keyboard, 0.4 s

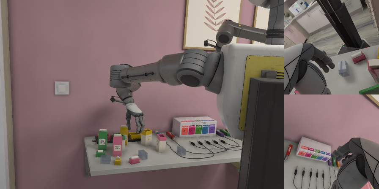R 391 108 1336, 0 100 0, 13 0 99, 104, tips 9 -10 133, 25 112 135, 7 113 135, -11 113 131. L -27 431 1341, 2 100 -3, -70 4 71, 66, tips 12 -10 134, 25 -92 136, 6 -92 135, -11 -43 71. Camera 563, 1 17 99, 100 -5 0

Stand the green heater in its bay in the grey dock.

L> a16 r5 w1 k3 q16 l1
